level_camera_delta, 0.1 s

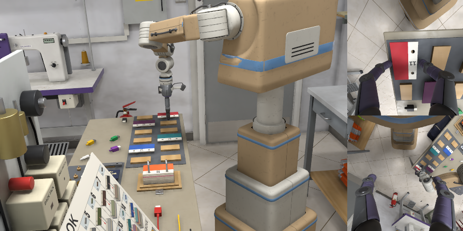R 154 96 1488, 0 100 0, -79 0 -61, 126, tips 0 -74 146, 0 74 147. L -60 603 1508, 0 100 0, 4 0 -100, 60, tips 0 39 146, 0 -38 146. Base. Camera 623, -2 38 93, 100 6 0

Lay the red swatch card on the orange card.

R500500500 L499501501499500499490t500495500i500505500 B500500500
